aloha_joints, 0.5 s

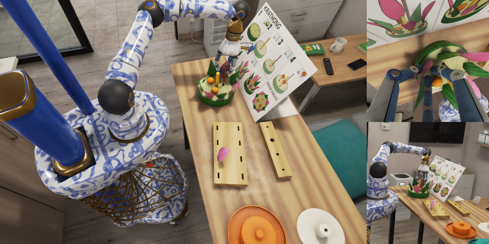R joints -50 74 -82 82 59 92 120, 537 60 77, -23 -13 -96, -83 -49 26, 17, tips 0 -20 147, 13 8 146, -13 8 146. Torso joints 571. Base. Camera 55 -512 795, 23 49 -84, 88 -48 -4
[-0.869, 1.286, -1.422, 1.429, 1.035, 1.604, 2.096, 0.12, 0.000, -0.020, 0.147, 0.013, 0.008, 0.146, -0.013, 0.008, 0.146, 0.571, 0.000, 0.000, 0.000]

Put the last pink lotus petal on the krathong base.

[-0.864, 1.278, -1.426, 1.412, 1.028, 1.615, 2.104, 0.19, 0.000, -0.022, 0.146, 0.018, 0.011, 0.146, -0.019, 0.011, 0.147, 0.571, 0.000, 0.000, 0.000]
